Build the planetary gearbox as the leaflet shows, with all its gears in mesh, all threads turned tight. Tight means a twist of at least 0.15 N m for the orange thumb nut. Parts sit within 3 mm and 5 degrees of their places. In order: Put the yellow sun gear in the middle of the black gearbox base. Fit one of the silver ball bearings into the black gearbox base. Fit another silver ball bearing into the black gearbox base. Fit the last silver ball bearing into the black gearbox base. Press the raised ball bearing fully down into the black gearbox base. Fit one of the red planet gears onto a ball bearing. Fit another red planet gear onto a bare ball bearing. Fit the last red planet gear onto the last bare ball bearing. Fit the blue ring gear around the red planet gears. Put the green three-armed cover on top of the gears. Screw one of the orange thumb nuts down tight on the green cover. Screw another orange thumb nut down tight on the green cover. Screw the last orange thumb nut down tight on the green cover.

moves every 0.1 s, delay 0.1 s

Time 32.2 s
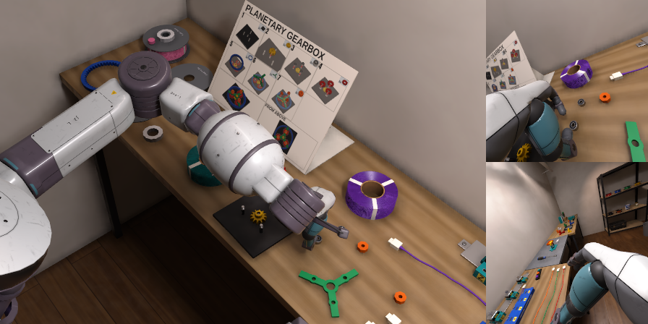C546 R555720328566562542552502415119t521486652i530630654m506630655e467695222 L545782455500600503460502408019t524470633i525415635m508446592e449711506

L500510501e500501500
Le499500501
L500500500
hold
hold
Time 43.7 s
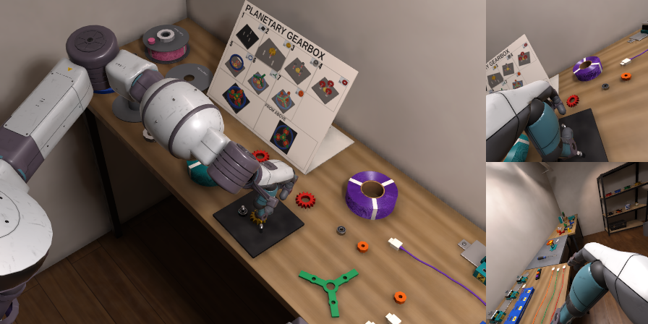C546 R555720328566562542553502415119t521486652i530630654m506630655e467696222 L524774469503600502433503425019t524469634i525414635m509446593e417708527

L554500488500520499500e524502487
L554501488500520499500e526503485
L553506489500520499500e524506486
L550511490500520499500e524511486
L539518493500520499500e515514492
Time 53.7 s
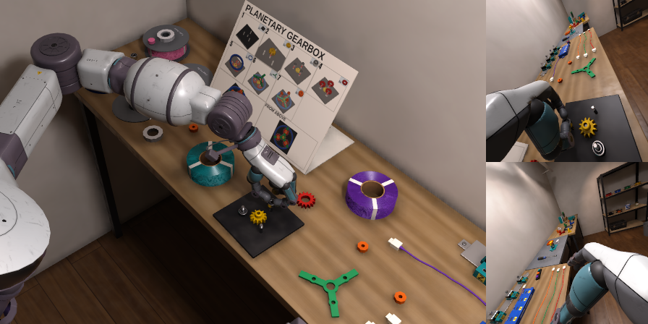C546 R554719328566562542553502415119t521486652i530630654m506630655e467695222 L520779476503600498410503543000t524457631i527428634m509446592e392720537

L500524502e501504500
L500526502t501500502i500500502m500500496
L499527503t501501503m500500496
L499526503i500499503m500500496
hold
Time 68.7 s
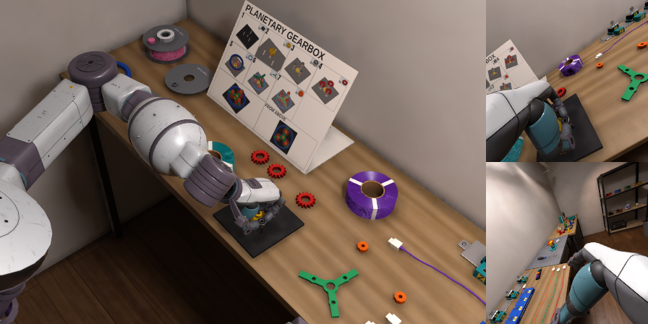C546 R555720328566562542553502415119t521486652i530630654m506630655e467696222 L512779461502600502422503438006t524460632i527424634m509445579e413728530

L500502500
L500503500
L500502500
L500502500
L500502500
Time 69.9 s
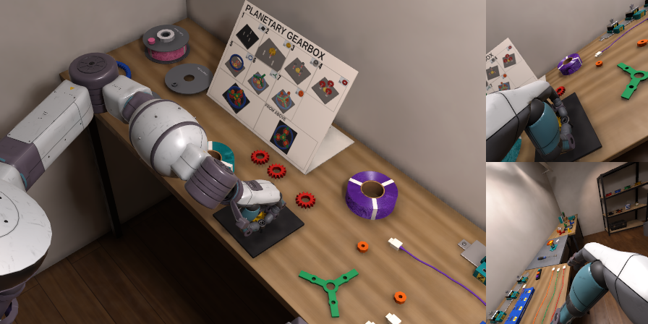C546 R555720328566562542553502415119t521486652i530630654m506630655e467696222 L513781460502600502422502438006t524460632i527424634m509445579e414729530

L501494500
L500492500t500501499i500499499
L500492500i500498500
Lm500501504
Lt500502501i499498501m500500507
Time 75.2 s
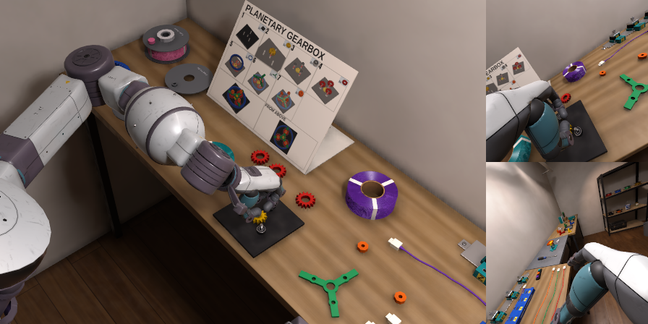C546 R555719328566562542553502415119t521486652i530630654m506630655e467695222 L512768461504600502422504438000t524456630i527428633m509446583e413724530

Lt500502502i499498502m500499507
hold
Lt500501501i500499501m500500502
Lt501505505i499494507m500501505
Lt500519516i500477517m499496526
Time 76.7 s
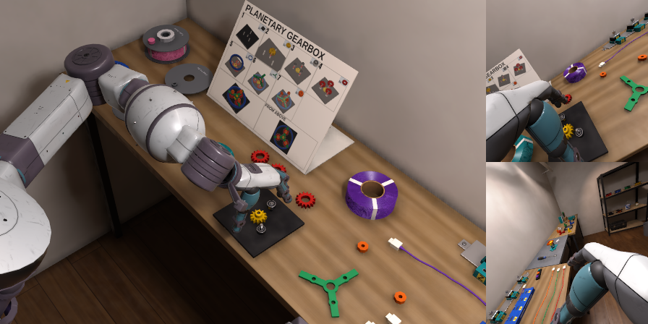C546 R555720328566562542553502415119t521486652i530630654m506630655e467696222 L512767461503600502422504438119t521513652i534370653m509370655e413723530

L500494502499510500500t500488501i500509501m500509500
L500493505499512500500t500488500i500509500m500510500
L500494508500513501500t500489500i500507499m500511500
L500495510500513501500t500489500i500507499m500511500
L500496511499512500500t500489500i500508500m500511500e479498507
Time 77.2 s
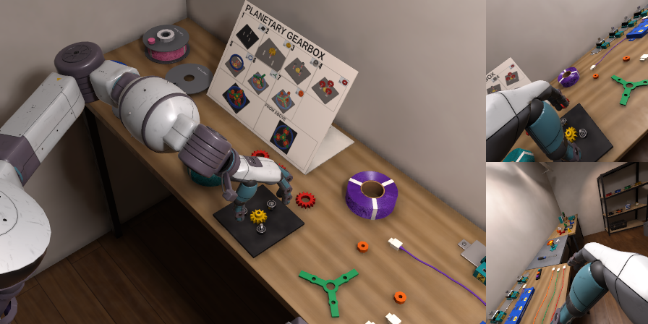C546 R555720328566562542553502415119t521486652i530630654m506630655e467696222 L512764463503600501411503454092t522496653i533383655m509384655e407723533

L500498512499512500500t500488500i500510500m500511500
L500499513500513500500t500488500i500511500m500511500
L500500514500513500500t500489500i500511500m500511500
L501501515499513500500t500491500i500511500m500511500
L501501515499512500500t500499500i500511500m500506500
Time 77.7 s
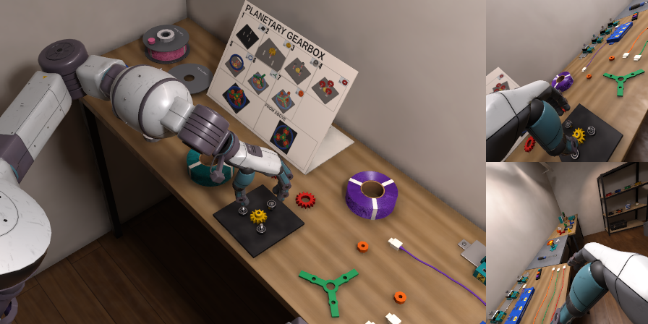C546 R555720328566562542553502415119t521486652i530630654m506630655e467696222 L513763469502600500403502475059t522479653i533399655m509401655e397723536

L500503514500512500500t500499500i500505500m500505500
L500505513500513501500t500499500i500505500m500504500
L500506511500513501500i500503500
L501506510499512500500t500499500i500502500m500501500
L500507509499512500500t500495499i500504499m500503499e489501502
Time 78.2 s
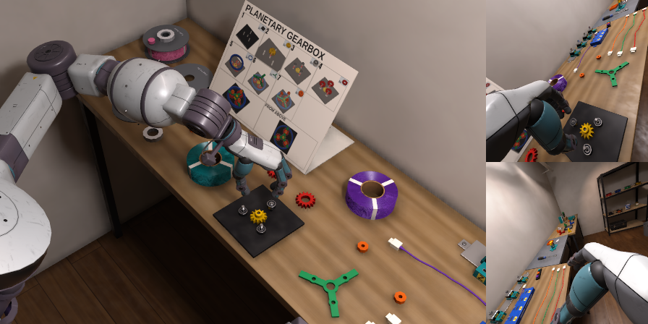C546 R555720328566562542553502415119t521486652i530630654m506630655e467696222 L513765476501600500400501498047t522476653i533408655m509409655e389725537

L500508506500513500500t500499500i500501500m500501500
L500508505500513500500t500497500i500502500m500502500
L500509503500512501500t500501500i500499500m500499500
L501507503500512501500t500501500m500499500
L500507501500513500500
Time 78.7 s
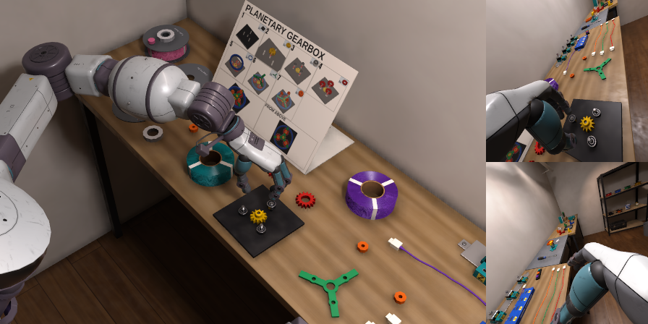C546 R555720328566562542553502415119t521486652i530630654m506630655e467696222 L513769479500600500402500521043t522474653i533410654m509410654e386727538

L500506500500512500500
L500506500500510500500
L500505500500508500500
L500504501
L500503500500501501500
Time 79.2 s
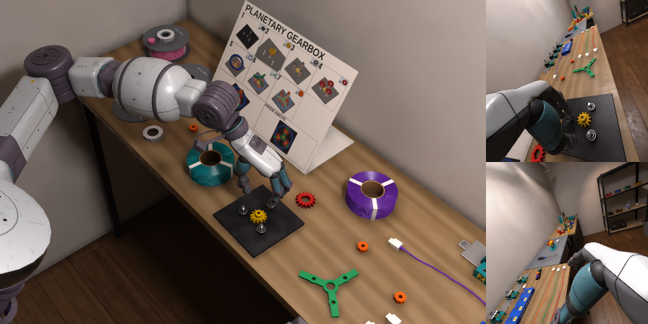C546 R555720328566562542553502415119t521486652i530630654m506630655e467695222 L513773479500600500408500538045t522475653i533409654m509409654e386729538

hold
hold
hold
L500501500
L499503500500500499500
L499505500
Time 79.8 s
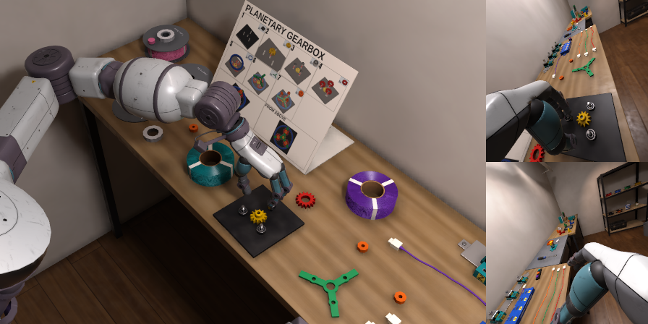C546 R555720328566562542553502415119t521486652i530630654m506630655e467695222 L513773479499600500408500539045t522475653i533409654m509409654e386729538

L500506500
L500508500
L500510500e500499500
L500513501
L500517501i501499501
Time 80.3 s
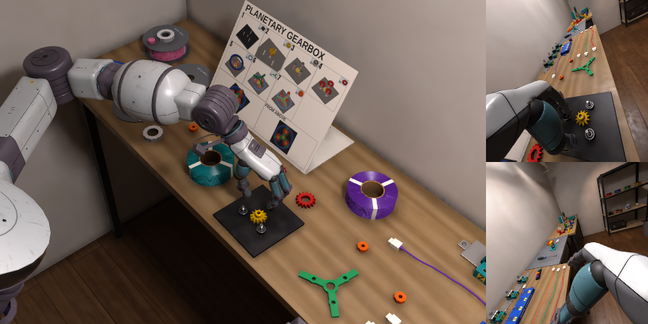C546 R554720328566562542553502415119t521486652i530630654m506630655e467696222 L513775479502600500408502539044t522475653i533410654m509410654e385730538

L499521501
L499525501m500497502
L499527501i501498501
L499527501i501497501m500497503
L499525501
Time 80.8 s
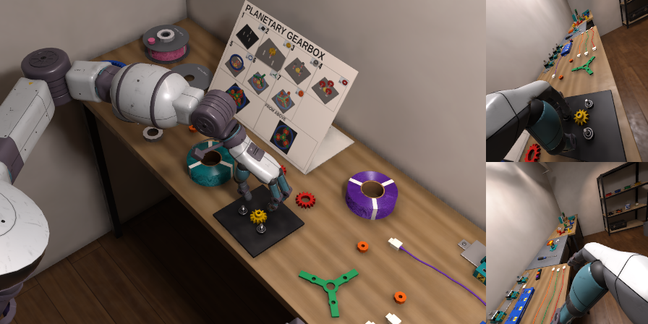C546 R554719328566562542553502415119t521486652i530630654m506630655e467696222 L513779479504600499408504538044t522475653i533411654m509410653e384731538

L499521501m500497503
Li501496502
Li501495502m500496504
Lm500495504
Li501494501
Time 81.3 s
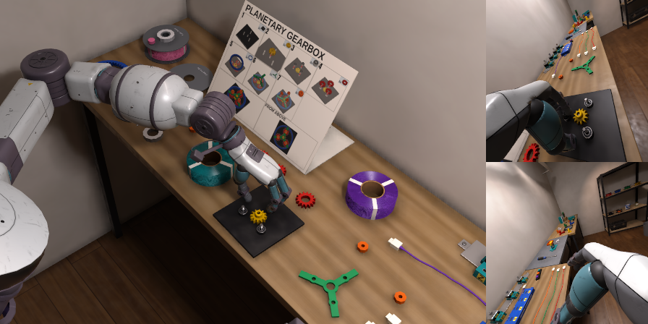C546 R554719328566562542553502415119t521486652i530630654m506630655e467696222 L513779479505600499408505538043t522475653i533411654m509411654e383732538

Li501494501
Lm500494503
Li501493501
L500520501
L499514501501500503500m500494503
L499508501500500500500i502493502m500494503
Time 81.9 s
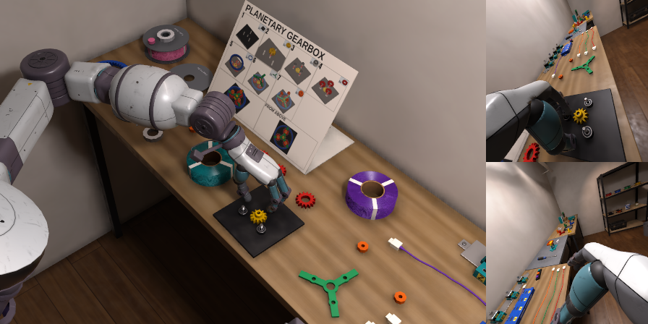C546 R554719328566562542553502415119t521486652i530630654m506630655e467696222 L513779479505600499408505538044t522475653i533410654m509410654e383732538

L499501501m500494503
L500493500i501498500
L501486499i499504499
L501480499i499505499m500502499
L500475500i499504499m500504497e503489500
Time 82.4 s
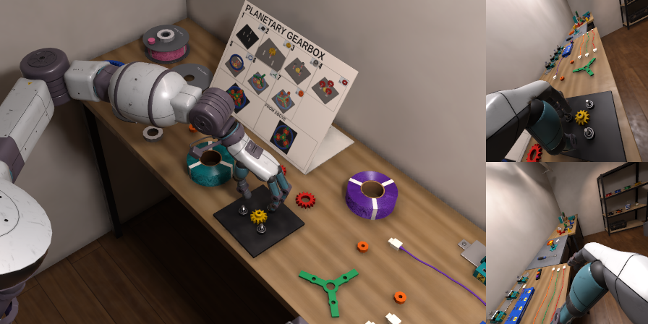C546 R555720328566562542553502415119t521486652i530630654m506630655e467696222 L513775479505600499408506538049t522475653i535406655m509404657e382731538

L499474500500500500500m500504497e502488500
L499483500
L500494500m500501500
hold
hold
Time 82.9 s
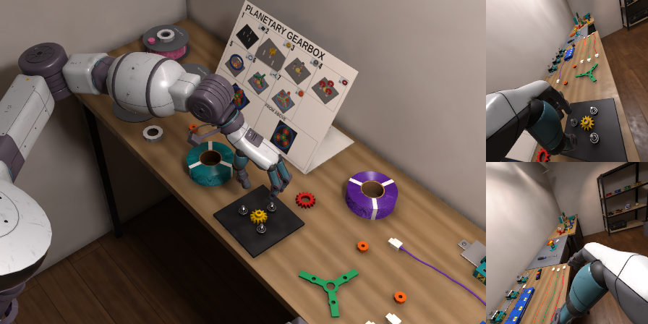C546 R555719328566562542553502415119t521486652i530630654m506630655e467696222 L512767479505600499408505538046t522475653i534409655m509409654e383727538

hold
Lt500504501i499494501m500505497
Lt500514502i496486502m498521484
Lt500528501i493472501m498531465
Lt500531499i491469498m500530447
Lt501522498i493479497m501517460
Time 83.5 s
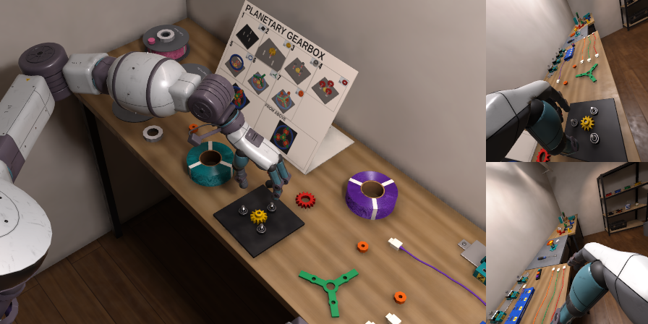C546 R555720328566562542553502415119t521486652i530630654m506630655e467696222 L512767479505600499408505538056t521488655i530394657m507430638e383727538

Lt500513497i494490497m501503478
Lt500506498i497496498m501500490
hold
hold
hold
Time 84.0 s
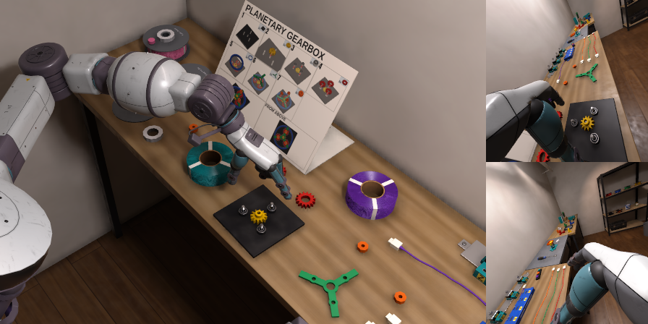C546 R555720328566562542553502415119t521486652i530630654m506630655e467696222 L512767479505600499408505538084t521513652i522371653m508445594e383727538

hold
L506500502500502500500t500492502i500510502
L512500503500504500500t500488502i500513502
L517500503500505501500t500486501i500515501
L519501504500505501500t500487500i500512500
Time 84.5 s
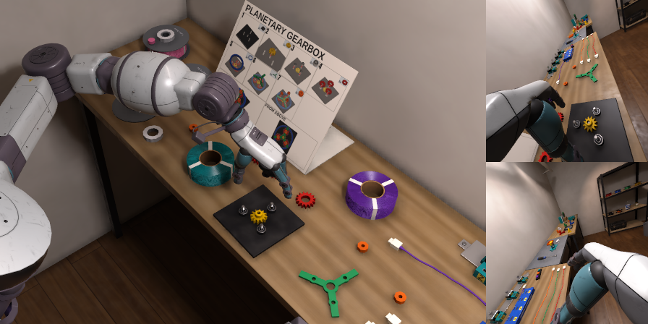C546 R555719328566562542553502415119t521486652i530630654m506630655e467696222 L515767480505600498409505542071t522505653i522381654m509445593e385728538

L522501505500504501500t500490500i500511500
L524502505500504500500t500490500i500511497
L526502506501504500500t500491498i500511491e523500494
L527504506501505500500t501490492e525499493
L528505506500505500500t502490486i501504492
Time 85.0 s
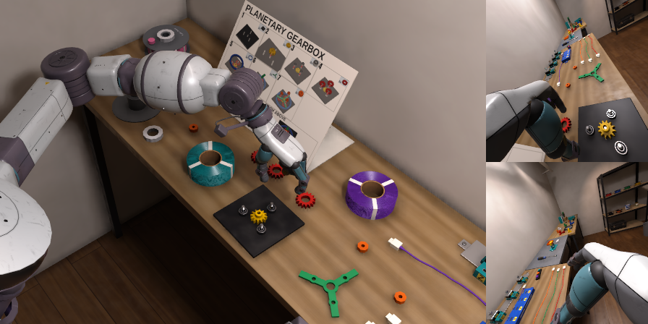C546 R555719328566562542553502415119t521486652i530630654m506630655e467696222 L528768483503600498413504549044t522488652i522401649m509445593e397729536

L526510505500504500500t500497494i501502494
L524512505501504500500t500499496
L521514504501505500500t500498496i500500501
L516516504500505500500t500498496i500500499
L511518503500504500500t500499497
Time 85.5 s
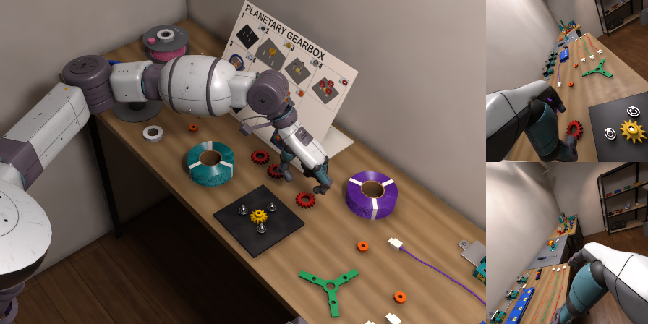C546 R555720328566562542553502415119t521486652i530630654m506630655e467696222 L540773485503600498418503557035t523480641i523403643m509445593e409732532

L506517501501504500500e506505497
L503515501501504500500e504503498
L501513500
L500513500500501500500
L500509500500501500500
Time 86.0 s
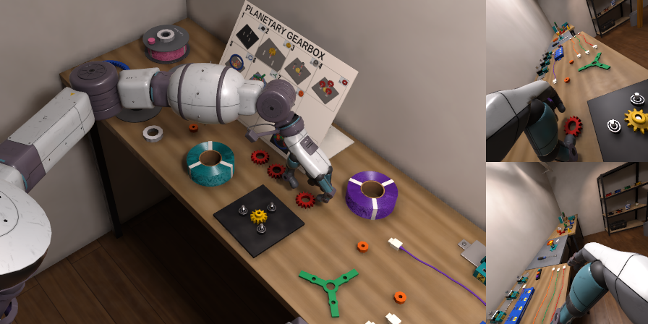C546 R555720328566562542553502415119t521486652i530630654m506630655e467696222 L542782486502600499421502562035t523480639i523404640m509445593e413735530

L500504500
hold
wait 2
L500501500
L501502500500499500500
L501504500
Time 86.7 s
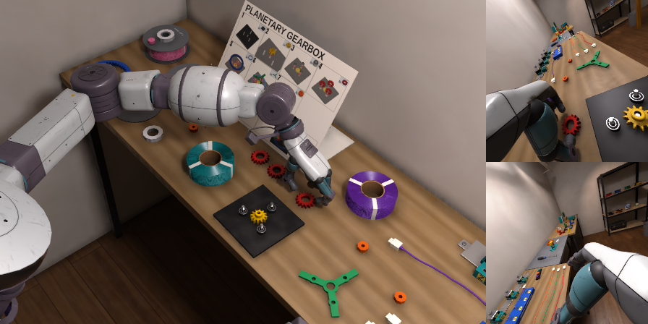C546 R555720328566562542553502415119t521486652i530630654m506630655e467696222 L542783486502600499422502562035t523480639i523404640m509445593e413736530

L500505500
L500506500
L500506500
L500506500
L500505500
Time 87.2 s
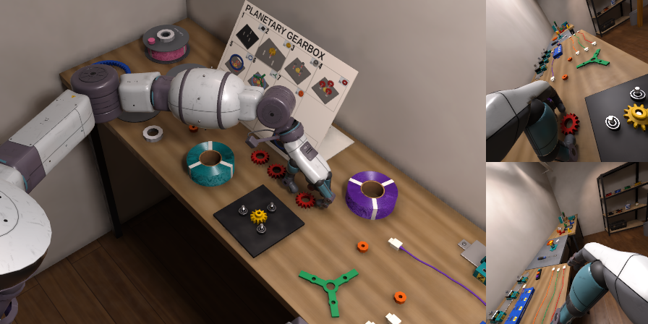C546 R555720328566562542553502415119t521486652i530630654m506630655e467696222 L543786486502600499421502561035t523480639i523404640m509445593e413737530

L500504500
L500503500
L500503500
L500504500
hold
L500500500
hold
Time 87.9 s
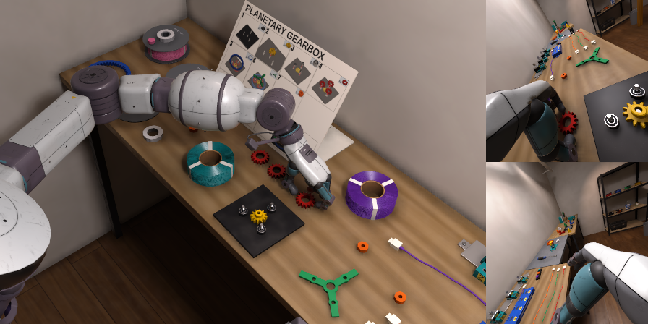C546 R555719328566562542553502415119t521486652i530630654m506630655e467696222 L542787486502600499421502561034t523479639i523404640m509445593e413738530

Lt501500500
hold
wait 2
L500503500t501497496i501503496
L500505500t500497500i500503500m500500499
L500505500t500495499i501505499m500500496
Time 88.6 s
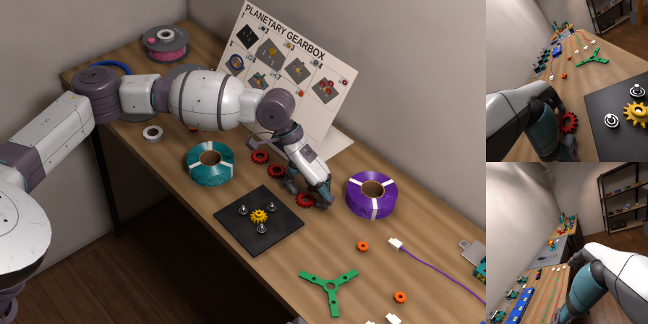C546 R555720328566562542553502415119t521486652i530630654m506630655e467696222 L543788486502600499421502561033t524479638i523405640m509445593e413738530

L501504500t500493499i501507499
L501505500t500495499i501505498m500500496
Lt501495499i501504498m500500496
L500499500m500500496
L500491500t500495499m500500496
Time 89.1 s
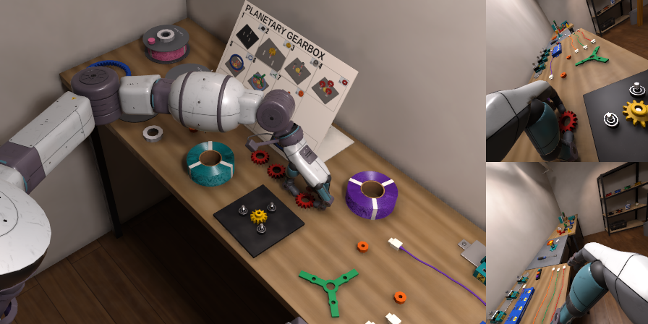C546 R555720328566562542553502415119t521486652i530630654m506630655e467696222 L543788486502600499421502561026t524475636i525410638m509445588e413739530

L497481497500498500500i500503498m500500496
L492472493500493500500m500500496
L483472485500490500500m500500496e483484508
L473478477500489500500t501496498m500500497e477484510
L466487472500489500500i501504499m500499497e474488510
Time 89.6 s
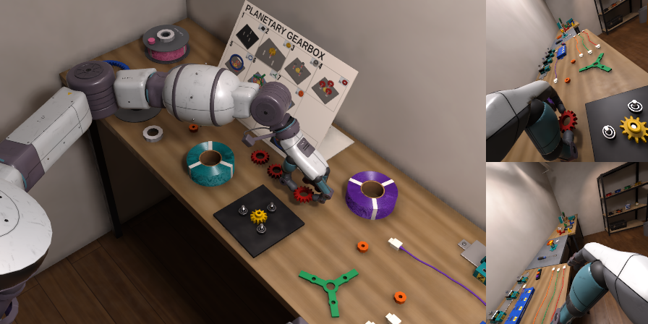C546 R555720328566562542553502415119t521486652i530630654m506630655e467696222 L539779483502600499416502555025t524473636i524410637m509445581e410734531

L463495470499489500500e474493509
L463499469499489500500t500494497i501506497e477495507
L463502469499489501500e480497506
L468505473500489501500t500493497i501509497e484499505
L476512480500490501500e490502503
